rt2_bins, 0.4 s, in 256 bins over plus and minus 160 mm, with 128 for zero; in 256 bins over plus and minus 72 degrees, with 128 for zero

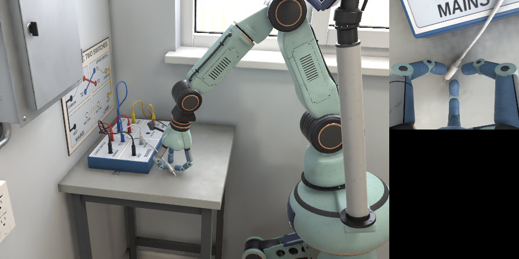R 423 81 816, 21 -6 -98, -67 -73 -10, 27, tips 0 -22 133, 18 11 133, -18 10 132. Base. Camera 167 1156 1465, 15 -89 -43, -99 -17 1

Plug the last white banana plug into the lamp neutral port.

0 128 127 122 128 127 128 207 128 128 128 128 128 128 128 128 128 128 128 128
